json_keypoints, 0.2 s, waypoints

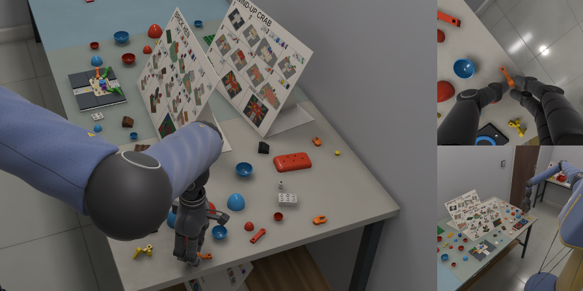R 475 -597 834, 0 0 -100, -93 -37 0, 3, tips 0 -13 176, 15 15 178, -15 10 177. Base. Camera -178 -1279 1999, 55 51 -66, 69 -73 1
{"arm": {"points": [475.3, -596.6, 953.8, 485.9, -592.7, 833.8, 464.8, -601.1, 833.8], "thumb": [0.0, -12.6, 175.6], "index": [15.2, 15.1, 177.8], "middle": [-15.2, 10.2, 177.0]}, "base": [0.0, 0.0, 0.000]}

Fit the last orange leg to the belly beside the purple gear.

{"arm": {"points": [477.9, -589.3, 972.9, 487.2, -585.7, 852.9, 468.7, -593.3, 852.9], "thumb": [0.0, -10.1, 174.6], "index": [15.2, 11.5, 176.8], "middle": [-15.2, 10.7, 177.0]}}
